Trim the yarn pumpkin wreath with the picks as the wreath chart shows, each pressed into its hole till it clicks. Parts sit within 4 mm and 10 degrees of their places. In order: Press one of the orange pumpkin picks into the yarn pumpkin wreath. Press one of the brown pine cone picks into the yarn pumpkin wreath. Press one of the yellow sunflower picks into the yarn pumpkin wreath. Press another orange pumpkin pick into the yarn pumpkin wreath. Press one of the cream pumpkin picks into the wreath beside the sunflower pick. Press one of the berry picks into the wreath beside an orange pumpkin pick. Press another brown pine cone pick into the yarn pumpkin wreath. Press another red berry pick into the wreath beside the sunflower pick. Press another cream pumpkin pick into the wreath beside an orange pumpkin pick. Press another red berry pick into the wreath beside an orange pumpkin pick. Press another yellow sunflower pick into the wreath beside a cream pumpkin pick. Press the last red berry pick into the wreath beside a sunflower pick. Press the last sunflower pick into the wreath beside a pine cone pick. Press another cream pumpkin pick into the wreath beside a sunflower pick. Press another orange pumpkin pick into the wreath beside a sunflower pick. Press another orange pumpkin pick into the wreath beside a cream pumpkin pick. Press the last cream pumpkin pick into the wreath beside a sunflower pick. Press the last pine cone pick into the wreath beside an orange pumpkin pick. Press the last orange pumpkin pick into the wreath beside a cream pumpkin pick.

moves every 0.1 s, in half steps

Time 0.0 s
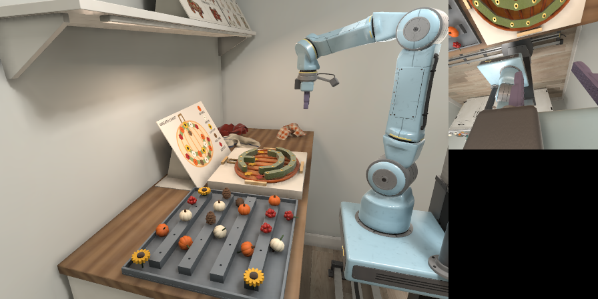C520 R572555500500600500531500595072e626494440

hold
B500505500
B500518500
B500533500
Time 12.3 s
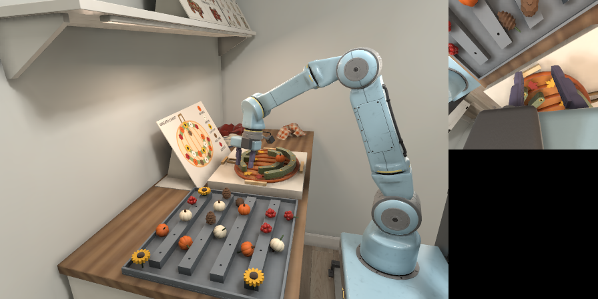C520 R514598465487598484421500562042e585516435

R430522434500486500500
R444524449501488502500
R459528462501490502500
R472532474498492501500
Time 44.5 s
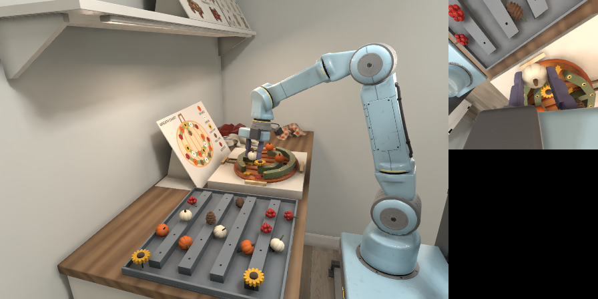C520 R523590468485598484423499564035e594513433

R576516588500516500500
R567524579502516499500
R552532561502514499500
R538536546500512500500
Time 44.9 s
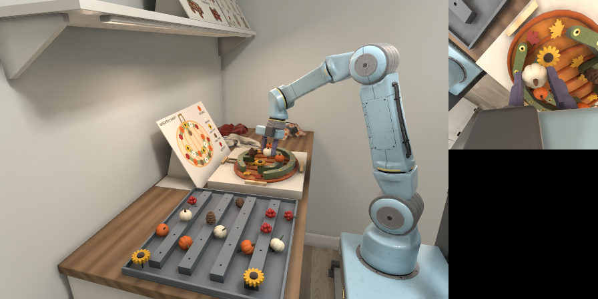C520 R540595488483598486432499573035e596514438

R523538529500508500500
R511536514500506500500
R504524505
hold
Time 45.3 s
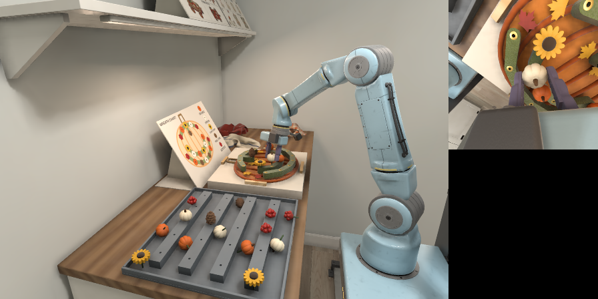C520 R543602492483598486436499576035e595515441

hold
hold
R497488499498510510500
R495480498494522521500
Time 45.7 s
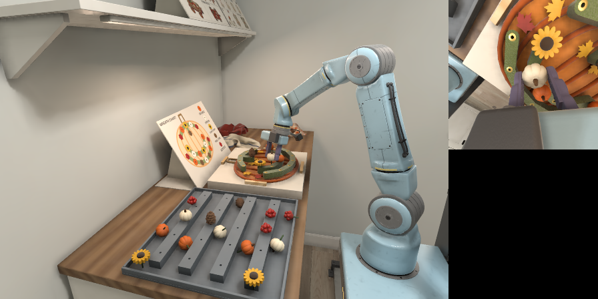C520 R543601492477596487440497580035e596514440

R495486498493532532500
R488500499494540543500
R488508499497542544500
R490512498499540538500
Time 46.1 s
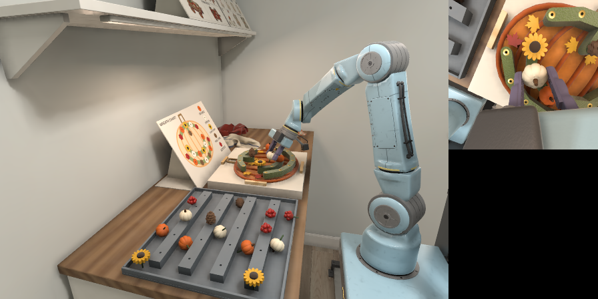C520 R541601492447584494468486594035e602513437

R496508500500526522500
R498504501
R498502501501500502500
hold
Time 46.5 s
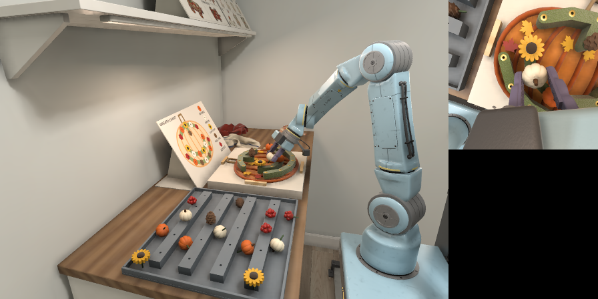C520 R540602492441581499476484596035e603512436

hold
R502502499
R504506498
R502508499
R500510500
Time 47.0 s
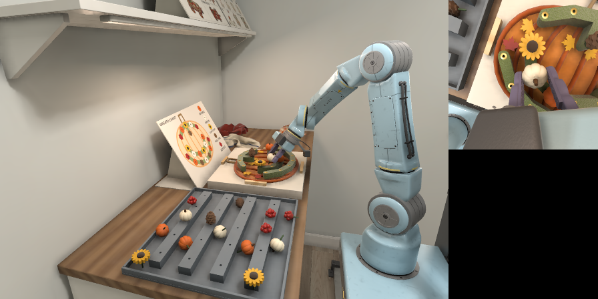C520 R541603492441581499476484596035e603512436

R500512500
R500512500
hold
R500504500
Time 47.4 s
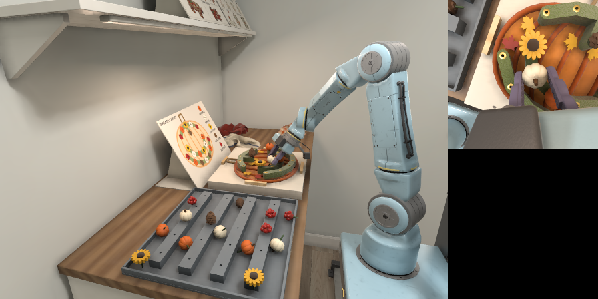C520 R541605492440580499476484596035e602513437

hold
hold
R500498500
R499494498500500500500
R496494500505500502500
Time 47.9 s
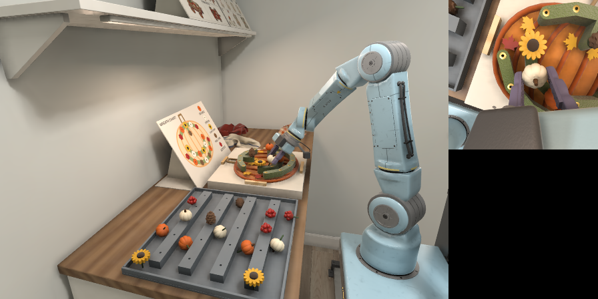C520 R541604492441580499476484596035e603512437

R495498503512500503500
R496504502
R500508500
R500510500
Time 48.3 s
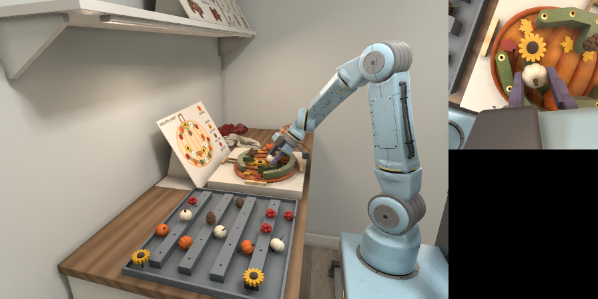C520 R540605492440580503476478595035e603512436

R500512500
hold
hold
R502492499497496490500
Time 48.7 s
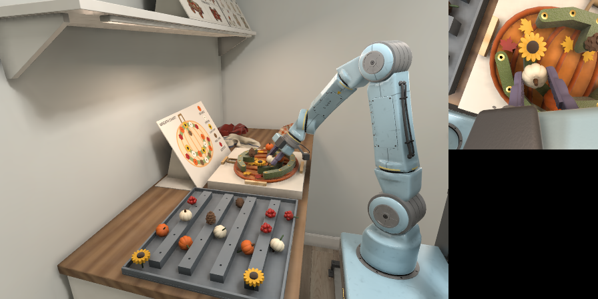C520 R540605492439579504477477595035e603512437

R502478499497492479500
R504476498496488469500
R507488501495488462500e477502498
R510498502495488458500e464506504
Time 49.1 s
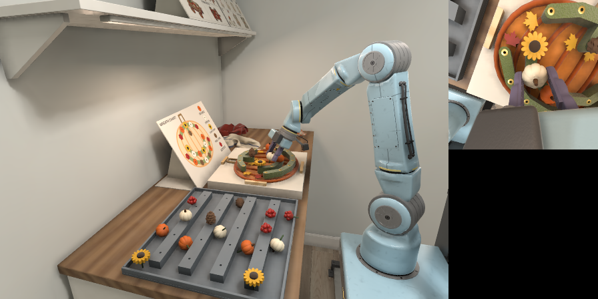C520 R541602492453588498467485593035e601512435

R507502501494488456500
R507504501495492462500
R504504503498496479500
hold
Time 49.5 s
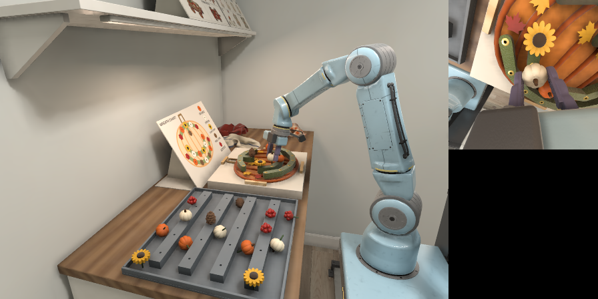C520 R542602492480598493458498591035e594514437

hold
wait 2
R499504498
R499506498
R499508498
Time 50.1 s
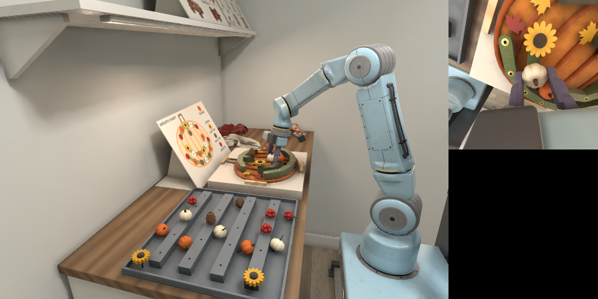C520 R542603492481598493458499591035e594514437

R500510500
R500512500
R500512500498500501500
hold
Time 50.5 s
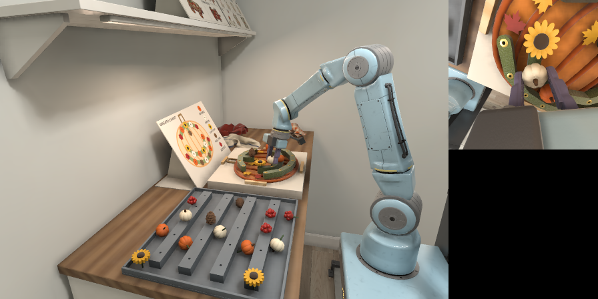C520 R542605492481598492458499591035e593515438

hold
hold
R500512500
R500524500498500501500
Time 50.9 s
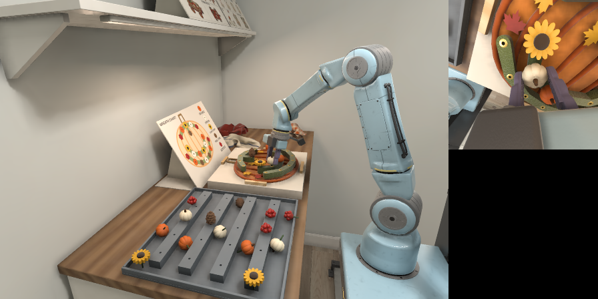C520 R542606492481598492458499591035e592515439

R500526500
R502520499
R499520498
hold
hold
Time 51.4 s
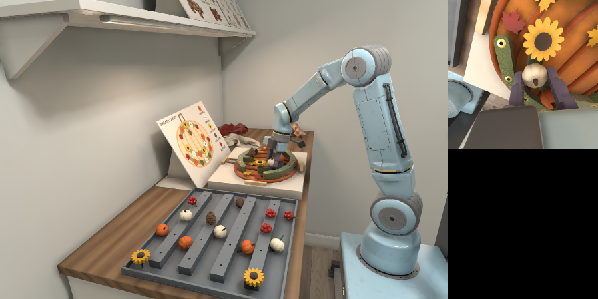C520 R542608492480598492458498591035e592515439

R499508498
R500496500
R500492500
hold
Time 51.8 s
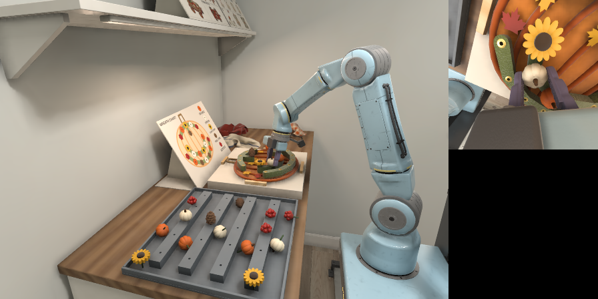C520 R542607492480598491458500591035e592515439

hold
hold
R500498500500500500510
R500498500500500500508
hold
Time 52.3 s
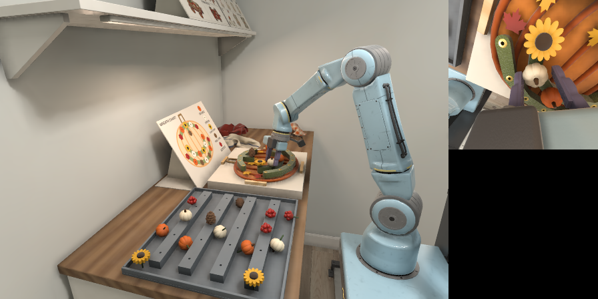C520 R542607492480598491458500591043e592515439

R500500500
R499486498
R500462496500498500500
R500450478498492501500
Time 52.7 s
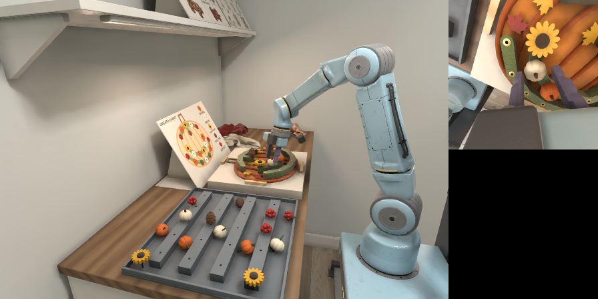C520 R542602491480598491457500590043e594514438

R496450446498480501500
R489458414500472500500
R483470392500468500500
R481482383500468500500
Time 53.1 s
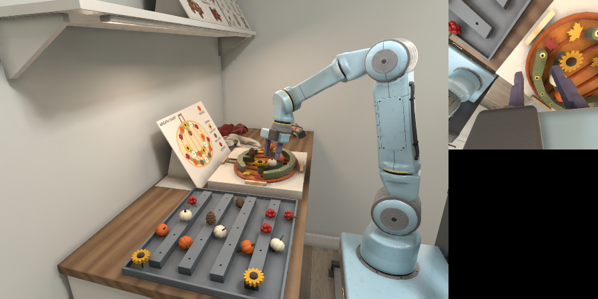C520 R540594471483598487439500579043e602511429

R482492380500470500500
R482500380500470500500
R482508380500470500500
R481514383500470500500
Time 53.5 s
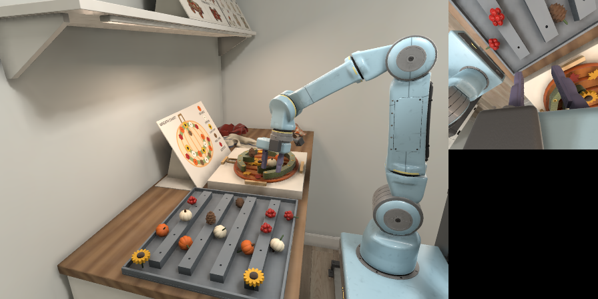C520 R536594445486598484422499563043e609510421

R482520389498472501500
R482528400498474501500
R487536418500476500500
R492540442500480500500
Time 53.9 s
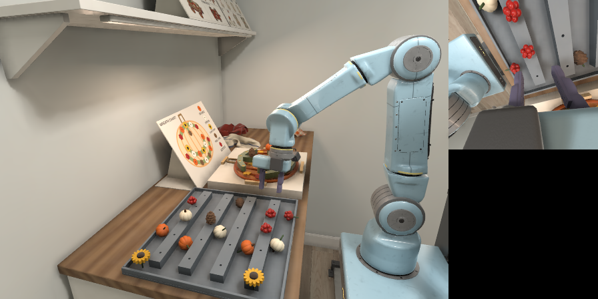C520 R533601424489598482412499547043e608510419

R496544464500484500500
R498534481
R497516493500496500500
R499504498
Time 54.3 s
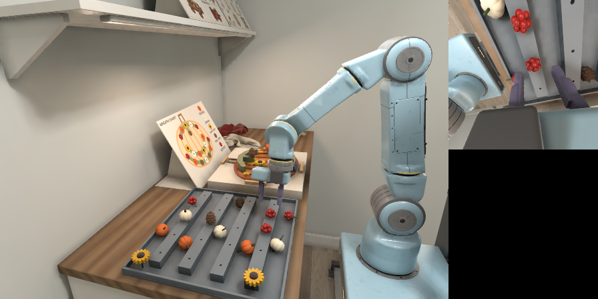C520 R532607421491598481409499541043e603510420

hold
hold
R499522503498502501495
R500546504
R500550504500500500500
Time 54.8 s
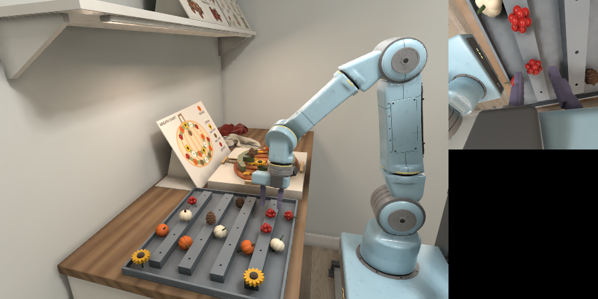C520 R532610421490598480409499542038e600511421

R500542500
R498526501
R498514501
R498506501
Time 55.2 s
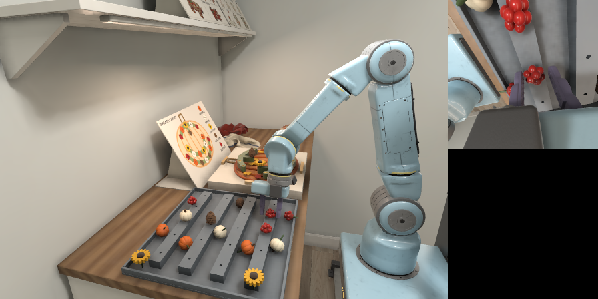C520 R532618421490598480409499542038e595512422

hold
hold
hold
R500500500500500500462
hold
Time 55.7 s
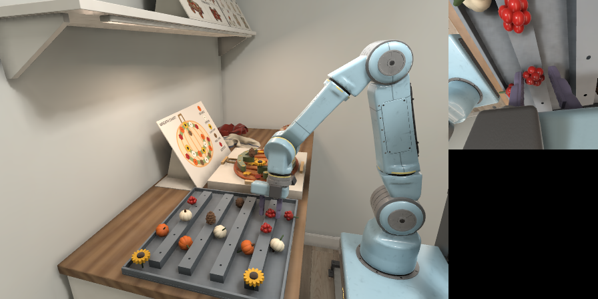C520 R532618421490598480409499542038e595512422

hold
R498500501498502501500
hold
R500500500500500500500
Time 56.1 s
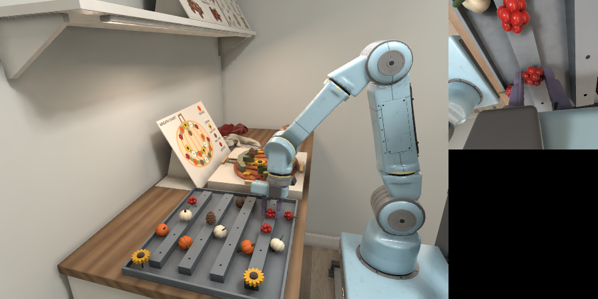C520 R532618421490597480409499543030e595512422

hold
hold
hold
R500496500
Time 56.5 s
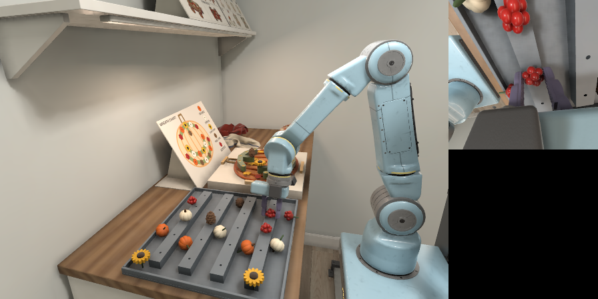C520 R532618421490597480409499542030e595512422

R500474500
R500448504498502501500
R501430524498506501500
R500424551500510500500
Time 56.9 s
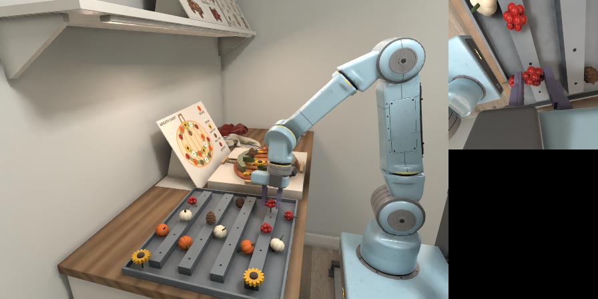C520 R532609424489597480410499544030e602511421

R500432582499516498500
R500448605499518498500
R500462620500516500500
R502470623500516500500
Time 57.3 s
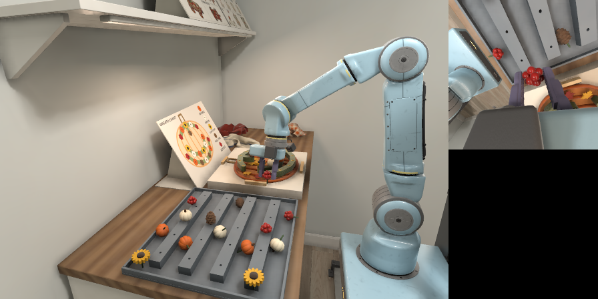C520 R532596445487597481416499555030e604510423

R501476626500516500500
R501484626502516499500
R501488626502516499500
R502492628500516500500
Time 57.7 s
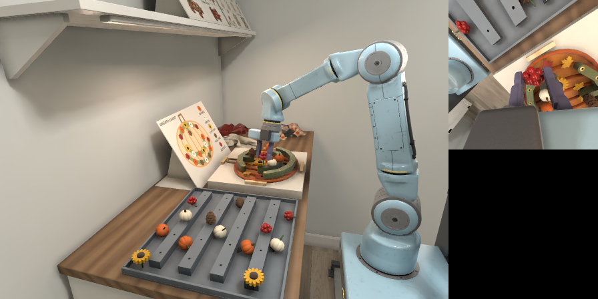C520 R532592473485597483424500565030e597512431

R501496626500516500500
R501498626500516500500
R499502627500516500500
R500506629500516500500
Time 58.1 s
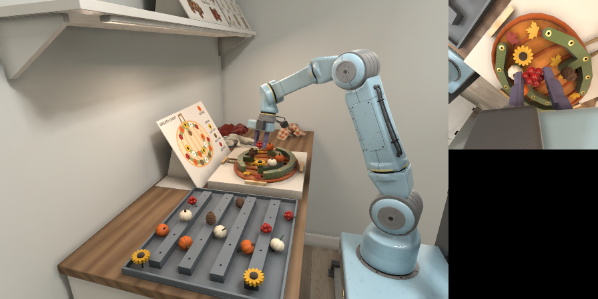C520 R532591501483597484432500573030e587518446

R502510628502516499500
R501514626502516499500
R500520614500516500500
R500524600500516500500
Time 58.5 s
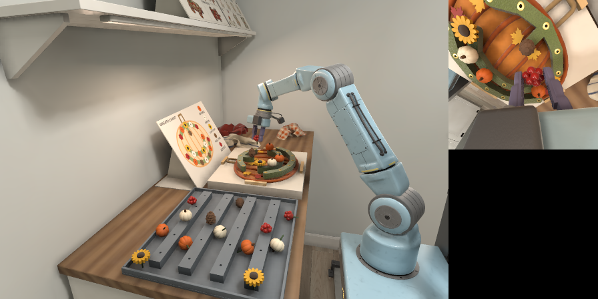C520 R532594528482597486441501581030e579529464

R500526582501514502500e475550559
R500530564501512502500
R498534541500508500500
R498534523500506500500
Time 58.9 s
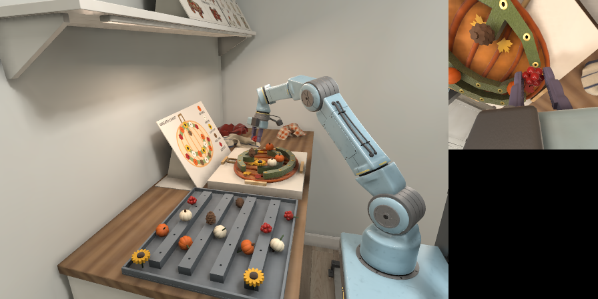C520 R532601543480597488449501586030e575539476

R497522508
hold
hold
hold
R500500500
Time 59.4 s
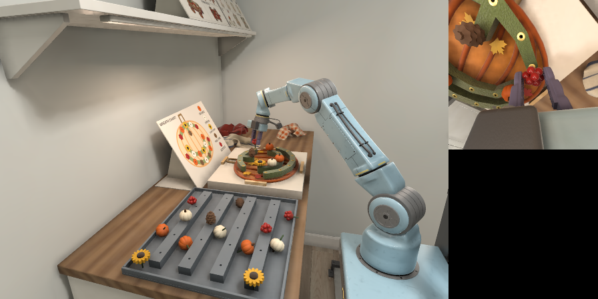C520 R532604544480597488450500587030e574540477

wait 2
R500502500
R500504500
R500508500
R500512500
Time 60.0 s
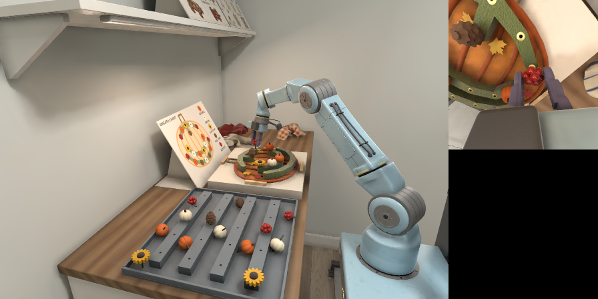C520 R532605544480597488450500587030e574540477

R500512500
R500508500
hold
hold
hold
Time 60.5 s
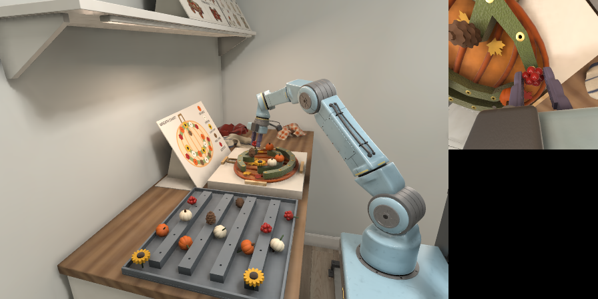C520 R532606544480597488450500587030e574541477

R500512500
R500522500
R500524500
R500520500
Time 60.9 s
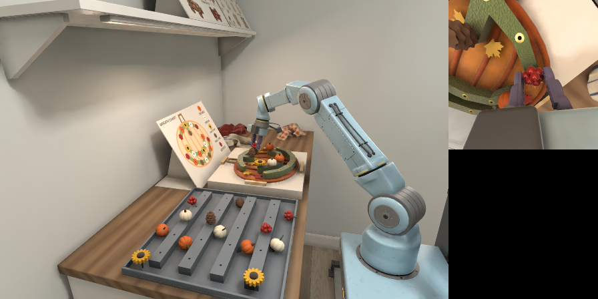C520 R532609544480597488450500587030e574541477

R500520500499500498500
hold
hold
R500506500
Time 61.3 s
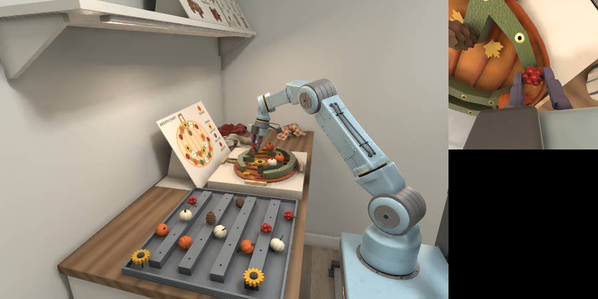C520 R532609544479597490450498587030e574541477

R500494500
R500492500
hold
hold
hold
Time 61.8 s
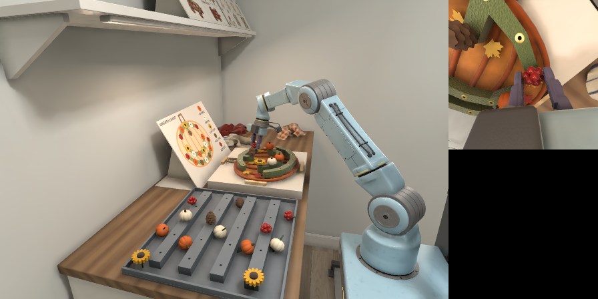C520 R532608544480597489450499587030e574541477

R502496499498500501510
R502496499497500499507
hold
hold
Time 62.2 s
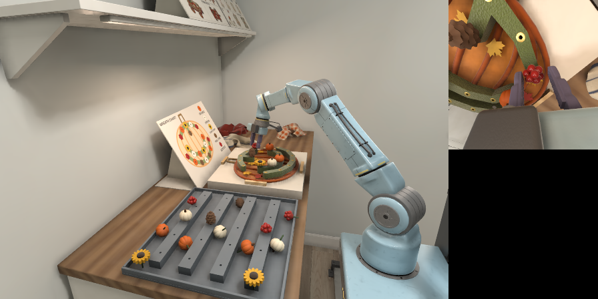C520 R532607544480597489450500587037e574541477

R499488498500500500500
R500466496503500501500
R493452472503494501500
R482456440502484499500
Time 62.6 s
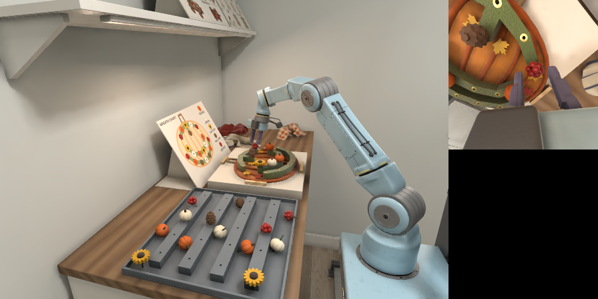C520 R531601542480597489449499586037e575538474

R467466409499478498500
R463476391499476498500
R461484383500478500500
R460488381500480500500
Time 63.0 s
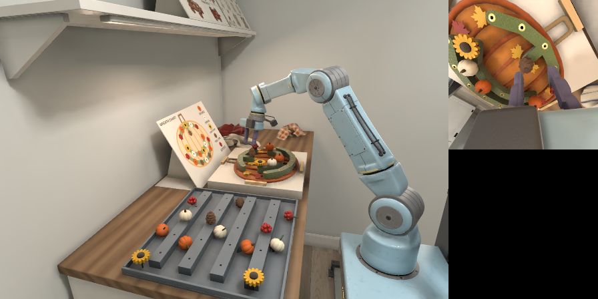C520 R524595519483598487435499576037e576528460

R458490382500480500500e503468432
R457494381500480500500
R459496380499480498500
R457498381499480498500
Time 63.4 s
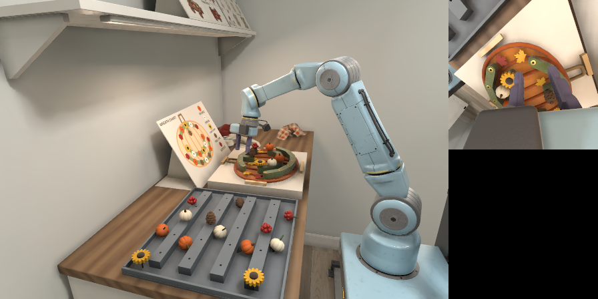C520 R515594493486598484424499565037e578521445

R457500381500480500500
R457502381500482500500
R458504382500482500500
R457506383500480500500
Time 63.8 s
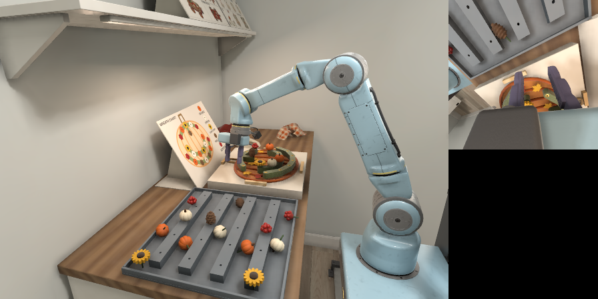C520 R507594469488598483416499555037e578519436

R458508382500480500500
R457512381500480500500
R459514384500480500500
R458518387500480500500
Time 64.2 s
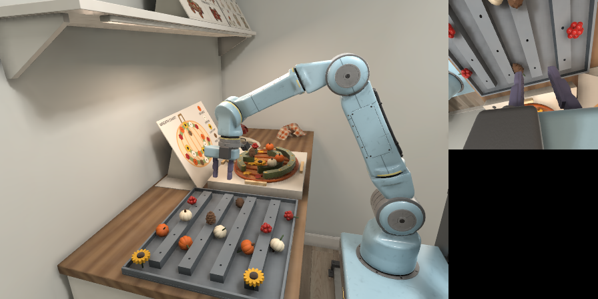C520 R496597440491598481408499539037e575519429

R464522398500480500500e467512469
R468526411500482500500
R476530432500484500500
R483534455498486501500
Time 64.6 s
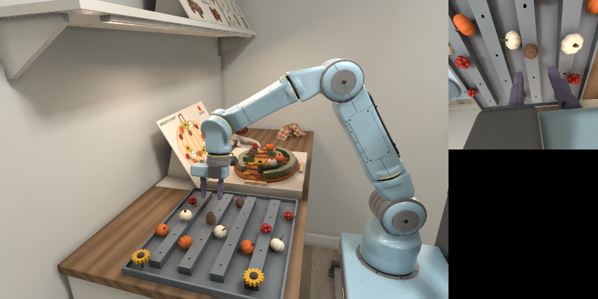C520 R490602420494598481403499526037e568522423

R491530473498492501500
R497514488500496500500
R499502498
hold
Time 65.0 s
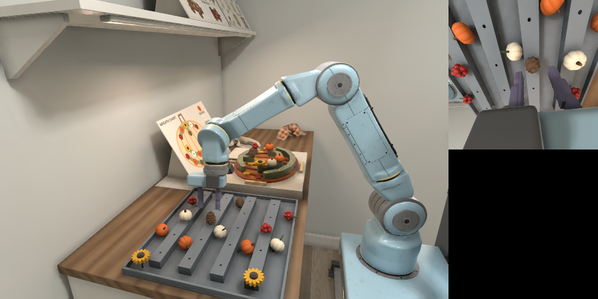C520 R488606417495598480402499522037e565523423

hold
R501524502
R501546502
R500550500
